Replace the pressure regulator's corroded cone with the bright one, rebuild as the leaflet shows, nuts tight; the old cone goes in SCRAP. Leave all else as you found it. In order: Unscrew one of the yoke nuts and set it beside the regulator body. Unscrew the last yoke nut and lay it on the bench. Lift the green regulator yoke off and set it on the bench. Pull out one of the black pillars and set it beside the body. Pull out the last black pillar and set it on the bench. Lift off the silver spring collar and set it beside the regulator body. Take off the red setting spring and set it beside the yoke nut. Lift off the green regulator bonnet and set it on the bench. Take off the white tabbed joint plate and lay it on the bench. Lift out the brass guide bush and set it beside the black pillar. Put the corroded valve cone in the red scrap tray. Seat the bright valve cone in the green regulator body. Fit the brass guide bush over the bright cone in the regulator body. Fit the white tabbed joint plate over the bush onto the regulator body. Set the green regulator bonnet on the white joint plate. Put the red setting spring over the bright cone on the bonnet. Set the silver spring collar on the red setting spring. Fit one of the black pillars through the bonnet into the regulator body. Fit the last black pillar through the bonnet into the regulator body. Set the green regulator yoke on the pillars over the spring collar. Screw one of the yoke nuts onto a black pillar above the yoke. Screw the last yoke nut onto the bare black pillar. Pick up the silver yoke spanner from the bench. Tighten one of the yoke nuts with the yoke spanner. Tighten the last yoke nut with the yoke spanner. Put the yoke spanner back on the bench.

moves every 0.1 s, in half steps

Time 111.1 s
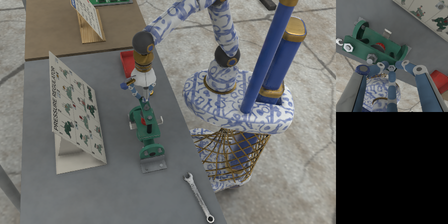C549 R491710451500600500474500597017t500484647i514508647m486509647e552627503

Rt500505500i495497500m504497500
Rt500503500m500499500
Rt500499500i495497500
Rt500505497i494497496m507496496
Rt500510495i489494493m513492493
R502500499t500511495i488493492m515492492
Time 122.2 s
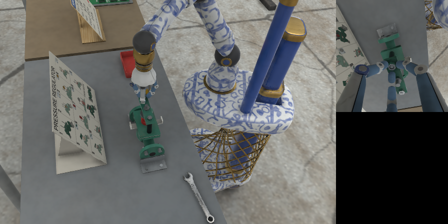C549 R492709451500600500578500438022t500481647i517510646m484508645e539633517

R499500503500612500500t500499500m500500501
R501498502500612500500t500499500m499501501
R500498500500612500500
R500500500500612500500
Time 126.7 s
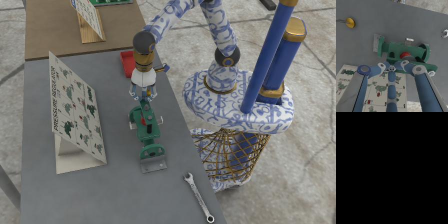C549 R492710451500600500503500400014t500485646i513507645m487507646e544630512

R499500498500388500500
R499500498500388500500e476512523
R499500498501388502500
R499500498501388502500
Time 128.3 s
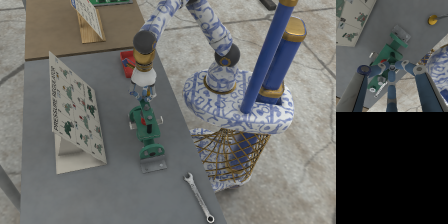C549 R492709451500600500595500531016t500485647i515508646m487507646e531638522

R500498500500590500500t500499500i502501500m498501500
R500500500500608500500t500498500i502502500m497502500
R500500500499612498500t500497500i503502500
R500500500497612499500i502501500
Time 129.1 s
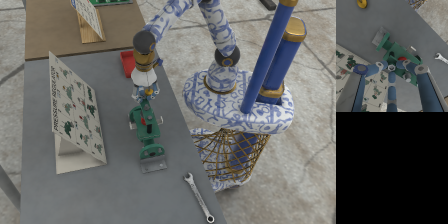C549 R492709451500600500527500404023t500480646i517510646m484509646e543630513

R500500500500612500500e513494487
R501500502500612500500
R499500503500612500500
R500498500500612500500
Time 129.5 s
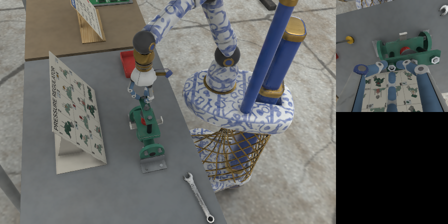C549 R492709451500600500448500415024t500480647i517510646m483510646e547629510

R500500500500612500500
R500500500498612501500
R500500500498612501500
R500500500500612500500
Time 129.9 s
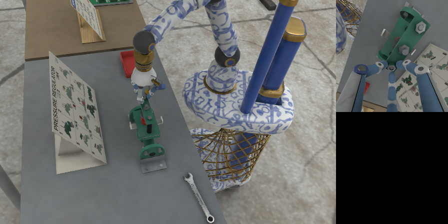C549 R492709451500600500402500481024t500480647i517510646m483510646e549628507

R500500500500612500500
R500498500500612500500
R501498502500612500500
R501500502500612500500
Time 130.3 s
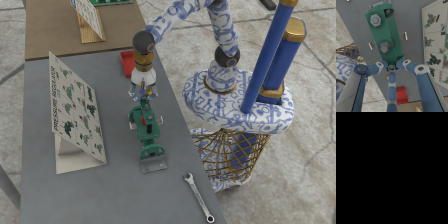C549 R492709451500600500420500560024t500480647i517510646m483510646e551628504

R500500500498612501500
R500500500500612500500
R500500500500612500500
R500500500500612500500
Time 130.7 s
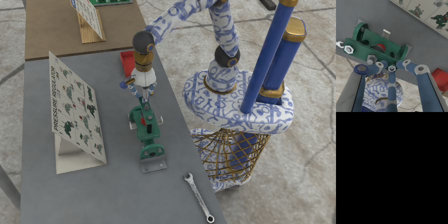C549 R492709451500600500489500599024t500480647i517510646m483510646e553627502

R501498502500604500500
R500498500500566500500
hold
R500500500
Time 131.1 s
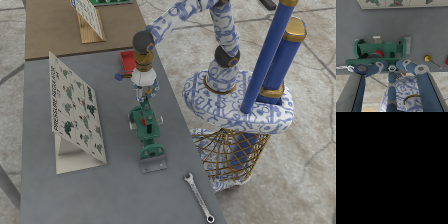C549 R492709451500600500528500596024t500480647i517510646m483510646e554627501

hold
hold
R500500500500496500500t500505500i497498500m504498500
R500500500500486500500
R500500500500448500500t500505500
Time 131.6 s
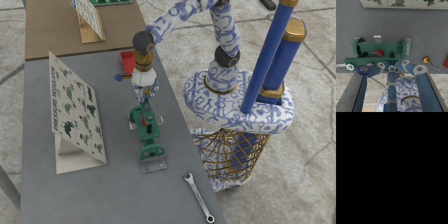C549 R492709451500600500520500598017t500484647i514509646m485509646e554627501

R500500500500408500500t500505500i497498500m504498500
R501500502500388500500t500505500i497498501m499500500e490500514
R501500502500384500500t500502499i498499499m503498499
R501500502500384500500t500505497i494496496m507496496
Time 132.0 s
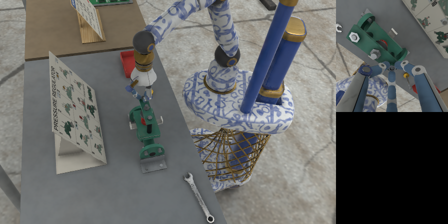C549 R492709451500600500442500582015t500485647i513508647m485508647e552627503

R501500502500384500500i495497496
R500500500500384500500t500507497i494496497m508497497
R498500501500384500500
R498500501500384500500
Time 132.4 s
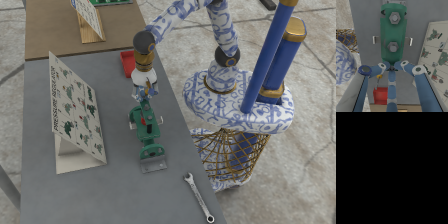C549 R492709451500600500401500510014t500486647i513507646m487508646e551628505

R498500501500384500500
R498500501500384500500
R498500501500384500500e484506516
R499500498500382500500
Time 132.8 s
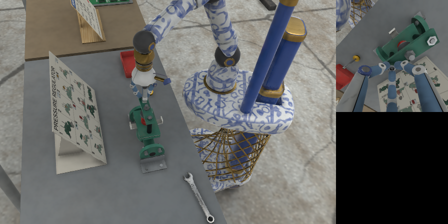C549 R492709452500600500427500432014t500486647i513507646m487508646e548628508

R499500498500384500500
R499500498501384502500
R499500498501384502500
R499500498500384500500
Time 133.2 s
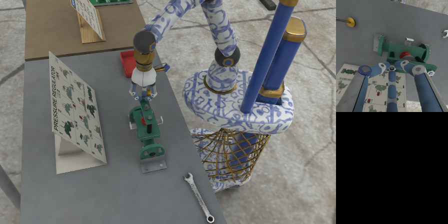C549 R492709452500600500504500400014t500486647i513507646m487508646e546629511

R499500498500384500500e475512521
R499500498500384500500i494498497m505496497
R499500498500384500500
R501500497500382500500
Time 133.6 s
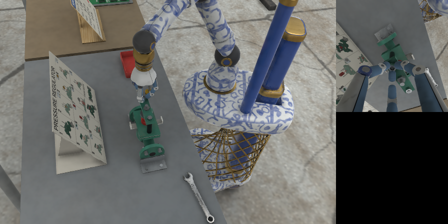C549 R492709451500600500578500437013t500486647i514507646m488508646e541632515

R501500497501382502500
R501500497501384502500
R502500499500392500500
R500500500500432500500e474518517
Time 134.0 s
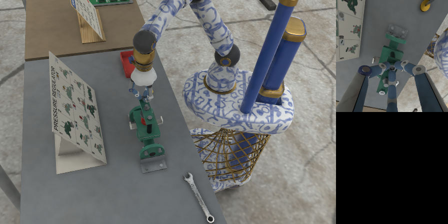C549 R492709451500600499599500512013t500486647i514507646m488508646e535635520

R500500500500474500500
Ri494498498m504496498
Rt500505498i495498498m503497499
hold
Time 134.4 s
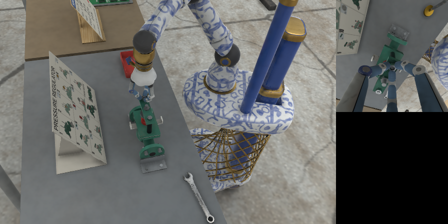C549 R491709451500600500598500517014t500487647i514508646m487508646e533637521

hold
R502498499
R502488499
R498478501500502500500
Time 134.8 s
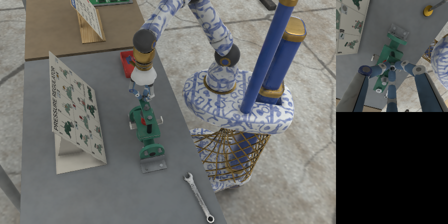C549 R492708451500600500599500517014t500487647i513508646m487508647e534636521

R485472511500506500500i494497498m504497498
R466474526500510500500i495497498
R445490544500514500500
R430512555500516500500
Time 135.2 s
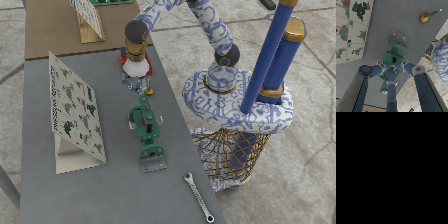C549 R483704458500600499600500509014t500487647i513508646m487508647e533637523

R427536558500518500500
R430552555500520500500
R438566548500520500500i494497498m505497498
R447578543501520502500t500505497i494496497m506497497
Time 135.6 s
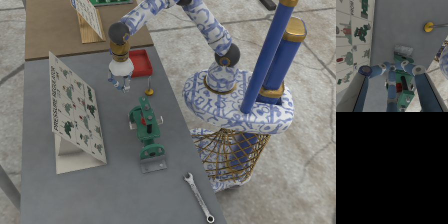C549 R469717470501600499600499494014t500487647i513508647m487508647e527643527

R457588535501520502500t500506497i493496497m506496497
R465594528501520502500
R473598520501520502500
R482600515498520501500e466538507
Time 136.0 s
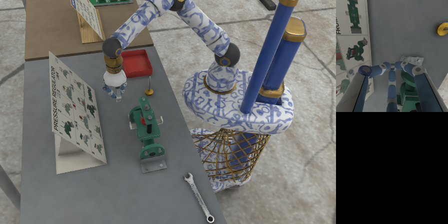C549 R462738475500600500598500480013t500487646i513508647m487508647e520650528

R487598511498518501500e468540506
R490594508501518502500e470538499
R496580501501514502500
R500560500498510501500
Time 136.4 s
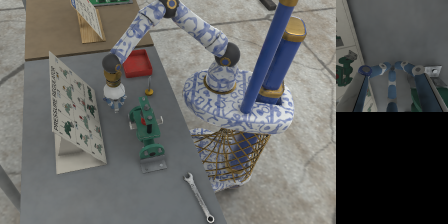C549 R460757476500600500595500468013t500487646i513508647m487508647e513658528

R500540500
R500524500t500504498m506497497
R502510499t500503499i495497498m504497498
Ri494497497
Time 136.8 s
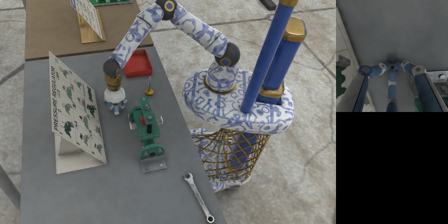C549 R460761476500600499594500467014t500487647i513508647m487508647e511661528

hold
hold
hold
R500498500t500502499i497499499m502499499
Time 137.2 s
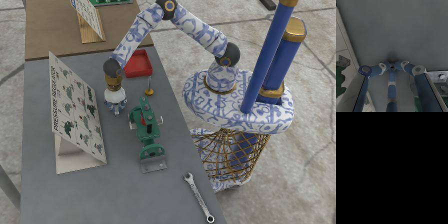C549 R460761477500600499594500467014t500486647i513508646m487508647e511661528

R500496500t500501500i500500501m501500500
R500488500t500499500i501500500m499501500
R500478500500504500500t500498500i501501500m499501500
R500466500500522500500t500497500i502501499m498501500
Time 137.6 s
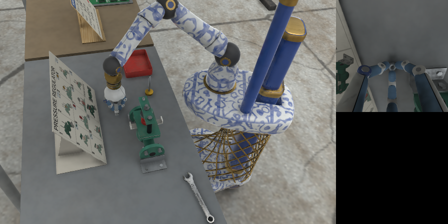C549 R460758476500600499593500464017t500485647i514509647m486509647e512659528

R502456499500542500500t500495500i503502500m497501500
R503440497502566499500i503501500
R505426496501586497500
R508420491499594498500
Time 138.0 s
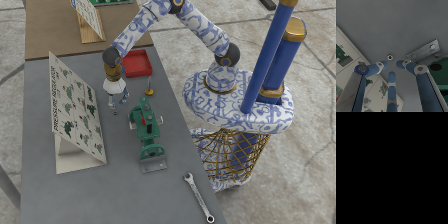C549 R461744476500600500563500422024t500480647i517510647m483510647e518651525

R509418489500596500500
R513420483499598498500
R518422479499598498500
R521424474501598497500
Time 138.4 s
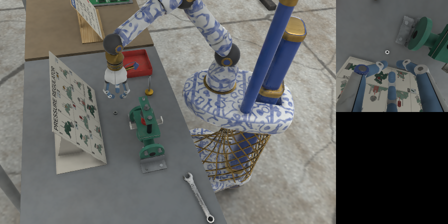C549 R464727472499600500496500400024t500480647i517510647m483510647e527641519

R523426469501598497500e534472470
R526430464500598500500e535474472
R532436462500598500500
R537440454499598498500
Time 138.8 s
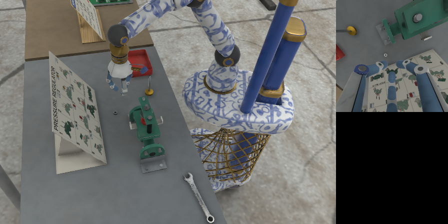C549 R470712464499600500431500428024t500480647i517510647m483510647e535635512

R541446451499598498500
R542452448499598498500
R544458443499598498500
R546466441500598500500
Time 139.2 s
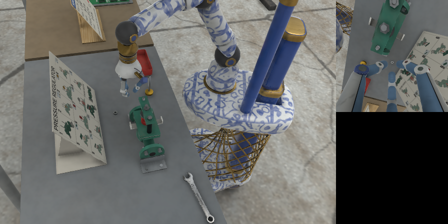C549 R479702452500600500400500492024t500480647i517510647m483510647e542632504

R547474438500600500500
R551482437500600500500
R552488434499598498500
R550500435497598499500
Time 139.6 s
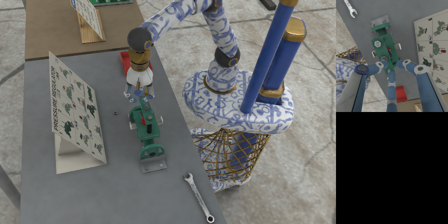C549 R490698438500600500420500560024t500480647i517510647m483510647e547631497

R549512437500596500500
R540524449500586500500
R530532463500572500500
R517532482498548501500
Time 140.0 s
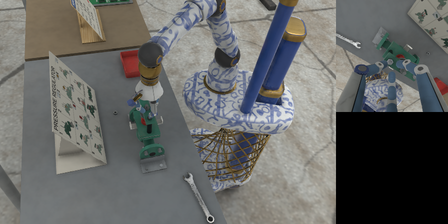C549 R498704428500600500467500594024t500480647i517510647m483510647e549632491

R506530494498524501500
R500526500500510500500
R500522500
R500512500
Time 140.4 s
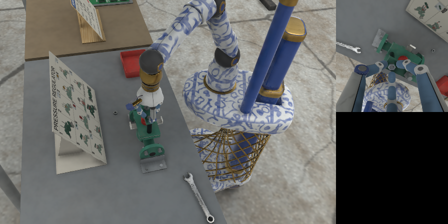C549 R498709427500600500474500596024t500480647i517510647m483510647e549632490

hold
hold
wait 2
R500500500t500507500i495497500m505497500
hold
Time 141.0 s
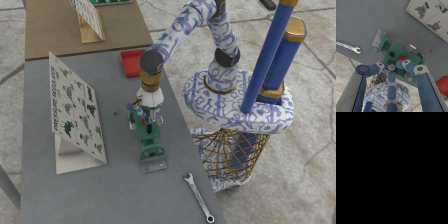C549 R498710427500600500474500596019t500483647i516509647m485509647e549632490

Rt500507499i495497499m506497499
Rt500502499i494497499m506497499
Rm501499499
Rt500504498i497498498m505497497
Rt500510495i491495494m511494493
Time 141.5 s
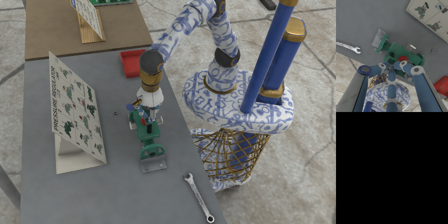C549 R498709427500600500474500596012t500486647i511506647m487507647e549632490

Rt500509496i493496495m510494494
R500502500t500506498i495498498m507496497
Rt500502500i495498498m506497498
R500504500500498500500t500503499i494497497m507496497
R500504500500494500500t500504498i493497496m508495496
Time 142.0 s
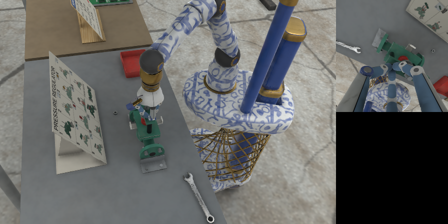C549 R498709427500600500473500596004t500492645i509505645m491505645e549632490

R500504500500468500500i492496496m509495495
R500504500500426500500t500505497i491495495m510494494e485504511
R500504500500398500500t500506497i490495494m511494494
R500504500500388500500t500507496i489494493m512493493
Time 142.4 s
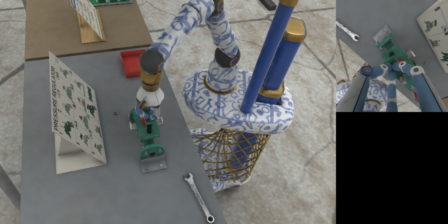C549 R498709427500600500434500575004t500491645i509504645m491505645e547632492

R500504500500384500500t500508496i488494493m513493492
R500504500500384500500t500509495i487493492m514492491
R500504500500384500500t500510495i486493491m515492491
R500504500500386500500
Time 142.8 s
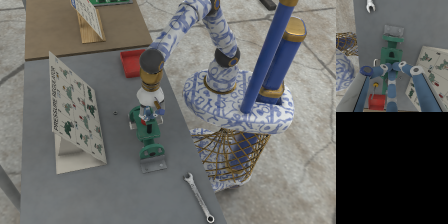C549 R498709427500600500400500500003t500492645i509505645m491505645e544633494

R500504500502386499500
R500504500500384500500
R500504500500384500500
R500506500500386500500e473512515
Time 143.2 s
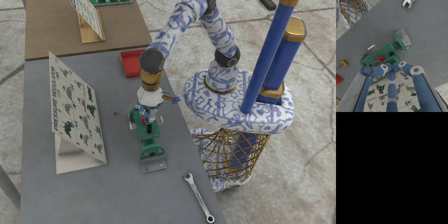C549 R498709427500600500433500426003t500492645i509505645m491505646e541634497

R500506500500386500500
R500504500500384500500
R499504498501384502500
R499504498500386500500
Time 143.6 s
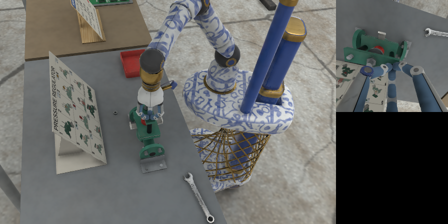C549 R498709427500600500509500400003t500492645i509505645m491505646e536637500

R499504498500386500500
R499504498500384500500e467520515
R499504498500384500500
R499504498500384500500
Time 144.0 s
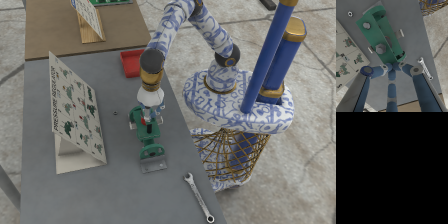C549 R498709427500600500580500440003t500492645i509505645m491505646e530640502

R499504498501386502500
R499504498501386502500
R499504498500384500500e466530513
R499504498500384500500
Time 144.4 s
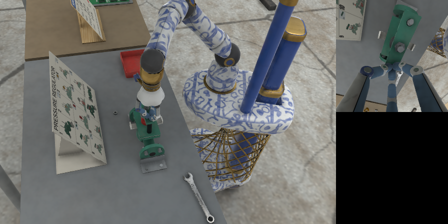C549 R498709428500600500598500519003t500492645i509505645m491505646e524645505

R499504498500410500500
R499504498500454500500
hold
hold
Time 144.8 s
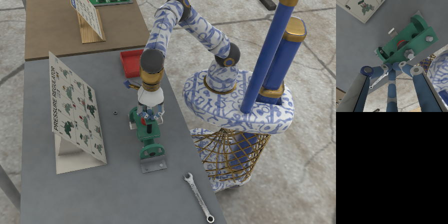C549 R498709428500600500582500557003t500492645i509505645m491505646e521648506

R499502498498504501500m515491490
R499500498500514500500t500504497i491495494m510494494
R499500498500552500500t500495500i500501499m499500498
R499500498500590500500t500489502i507505501m492504501
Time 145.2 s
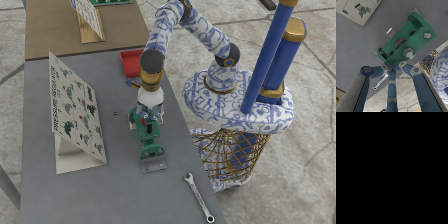C549 R498709427500600500591500542004t500492644i510505645m491506645e522646505

R499500498498610501500t500488503i508505502m491505502e523478492
R500500500497614499500t500492502i508505502m491505502
R500500500499614498500i504502501m496502501
R500500500499612498500i501501500
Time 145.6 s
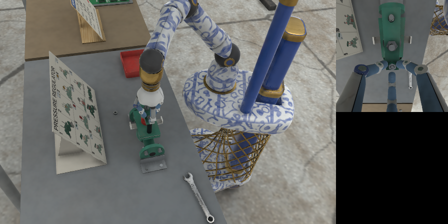C549 R498709427500600500593500462025t500480647i518510647m482510647e528642503

R500500500500612500500
R501500502500612500500
R502500499499612498500m501500500
R500500500499614498500e520488489
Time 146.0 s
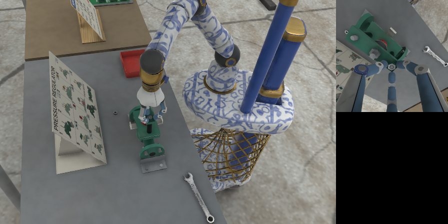C549 R498709427500600500535500406025t500480647i517510646m482510647e534637500

R498500501500614500500
R499500503500612500500
R502500499500612500500
R500500500500612500500
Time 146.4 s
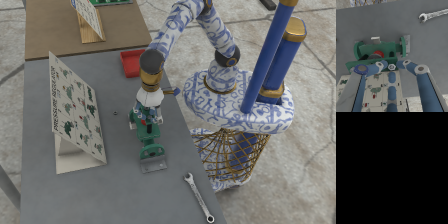C549 R498709427500600500454500411024t500480647i517510646m483510647e539635497

R500500500499612498500
R501498502499614498500
R501498502500614500500
R498500501500612500500
